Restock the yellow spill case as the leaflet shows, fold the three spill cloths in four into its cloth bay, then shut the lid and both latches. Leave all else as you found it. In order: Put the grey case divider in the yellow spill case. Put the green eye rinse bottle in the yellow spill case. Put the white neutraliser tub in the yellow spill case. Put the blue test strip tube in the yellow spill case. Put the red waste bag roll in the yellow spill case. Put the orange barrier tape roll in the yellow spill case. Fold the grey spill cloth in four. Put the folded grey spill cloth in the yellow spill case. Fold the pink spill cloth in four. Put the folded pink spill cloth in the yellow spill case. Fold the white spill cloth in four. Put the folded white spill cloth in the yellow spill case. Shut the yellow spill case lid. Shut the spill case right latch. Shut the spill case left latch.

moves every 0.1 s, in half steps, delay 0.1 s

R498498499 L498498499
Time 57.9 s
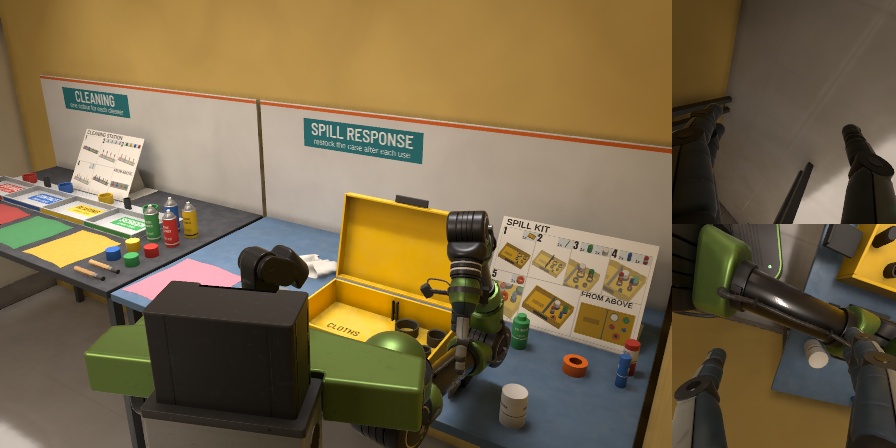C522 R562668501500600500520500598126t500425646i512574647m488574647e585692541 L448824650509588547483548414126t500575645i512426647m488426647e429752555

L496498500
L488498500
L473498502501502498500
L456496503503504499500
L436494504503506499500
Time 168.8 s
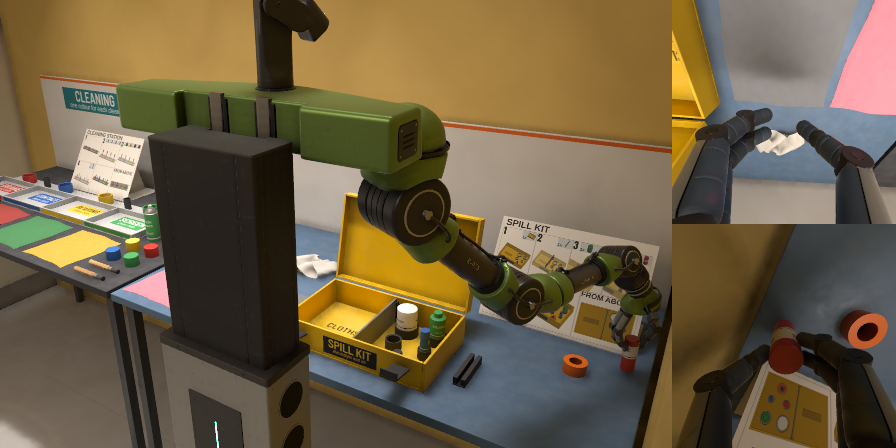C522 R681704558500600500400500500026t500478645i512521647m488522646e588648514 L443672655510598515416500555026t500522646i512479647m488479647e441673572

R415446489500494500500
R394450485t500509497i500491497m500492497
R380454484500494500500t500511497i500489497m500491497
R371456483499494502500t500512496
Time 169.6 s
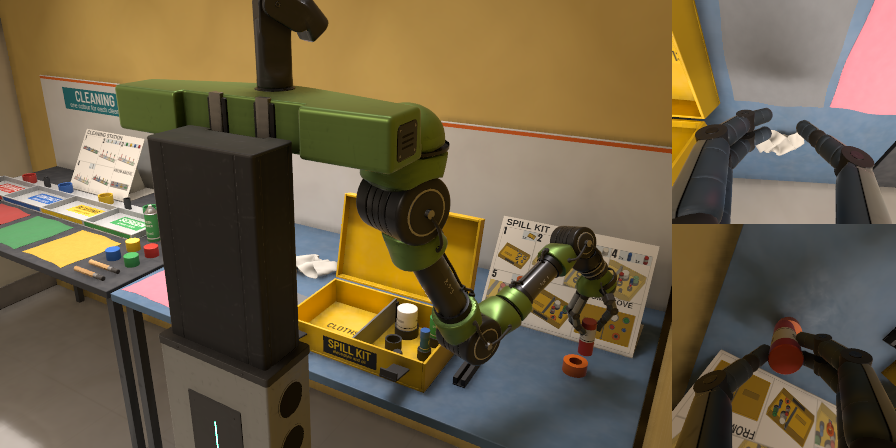C522 R647689554501600500400501493026t500479645i512521647m488521646e564667506 L443672655510598515416500555026t500522646i512479647m488479647e441673572

R368470492499488502500
R367476497499486502500
R366482503499484502500
R365486507499484502500
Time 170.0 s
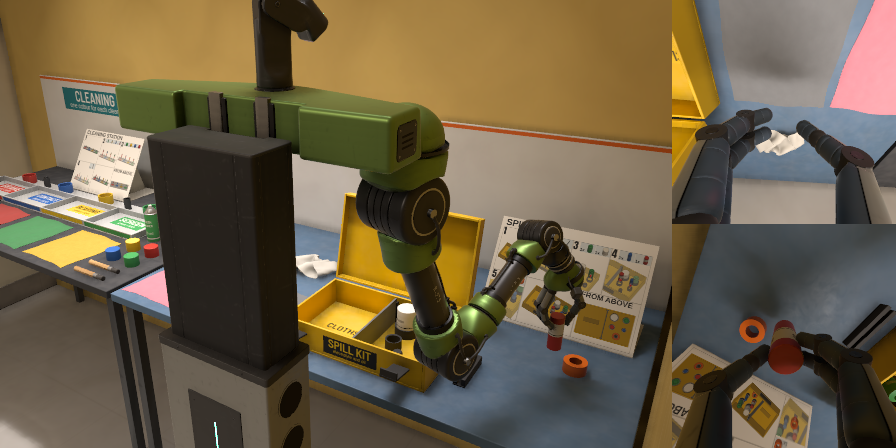C522 R627685553501600500401501486026t500478645i512521647m488521646e552673501 L443672655510598515416500555026t500522646i512479647m488479647e441673572

R365488507499482502500
R365490507499482502500
R364490509501482503500
R364490509501482503500
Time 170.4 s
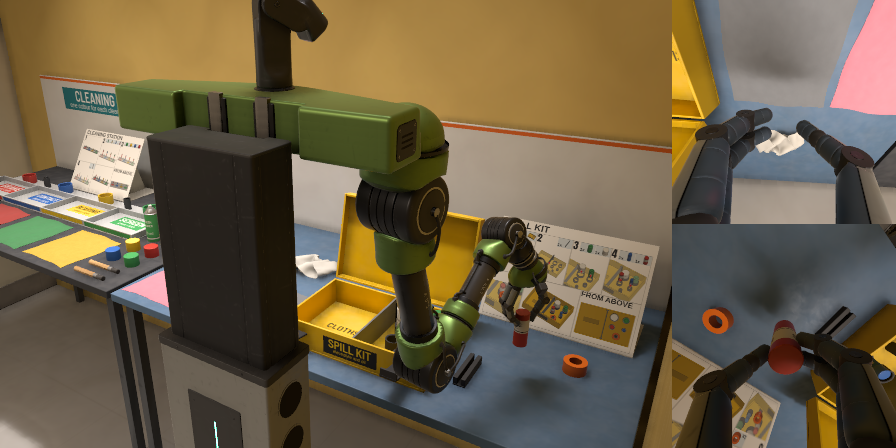C522 R606684555501600500403501477026t500478645i512521647m488521646e541676496 L443672655510598515416500555026t500522646i512479647m488479647e441673572

R366490510501482503500
R366490510499482502500
R368492514499482502500
R370492519499482502500
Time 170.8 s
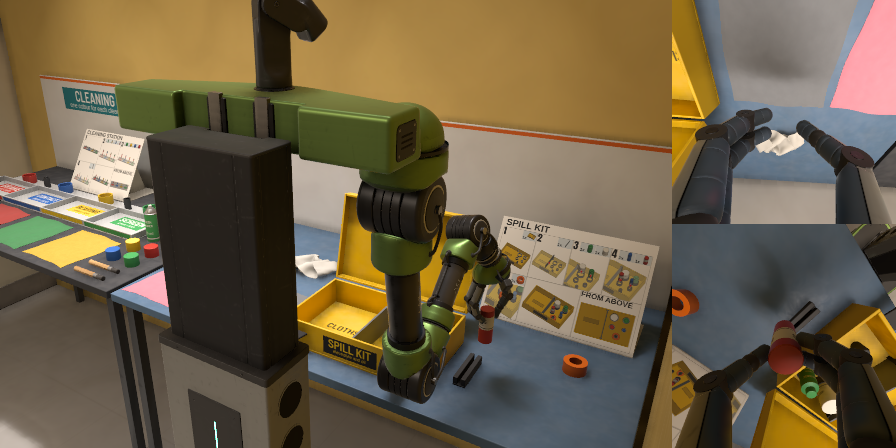C522 R585682557501600500405501468026t500478645i512521647m488521646e534677491 L443672655510598515416500555026t500522646i512479647m488479647e441673572

R374494532500482500500
R377496545502482501500
R381498557502484501500
R386500565501484503500
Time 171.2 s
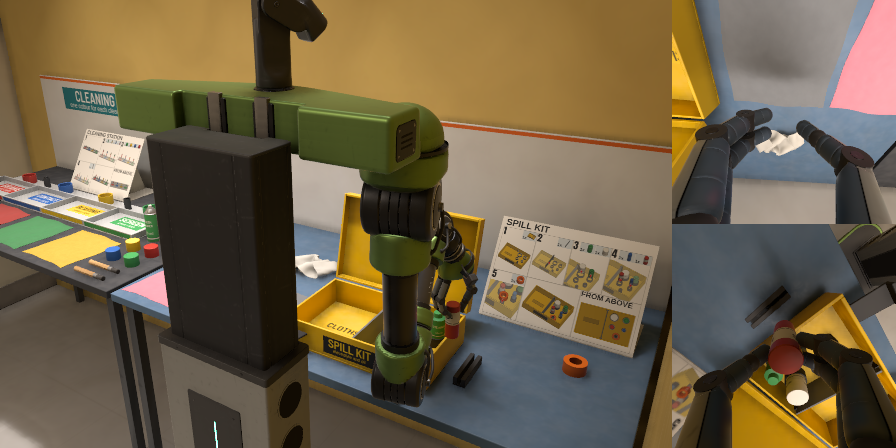C522 R566681563501600500409501459026t500478645i512521647m488521646e530678489 L443672655510598515416500555026t500522646i512479647m488479647e441673572

R389502572501486503500
R393506577499490502500
R399514578
R408522579
